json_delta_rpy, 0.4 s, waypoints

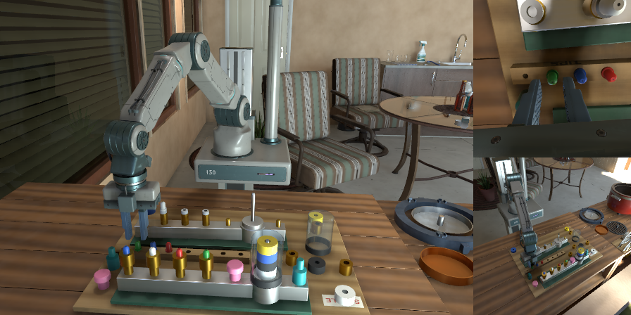R 665 -163 873, 1 0 -100, -4 100 0, 24. Base. Camera 1330 114 1308, -94 -7 -34, -8 100 0

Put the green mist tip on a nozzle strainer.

{"arm": {"position": {"x": -0.5, "y": 0.0, "z": -25.3}}, "base": {"forward": 0.1, "left": 0.0, "turn_left": 0.0}}
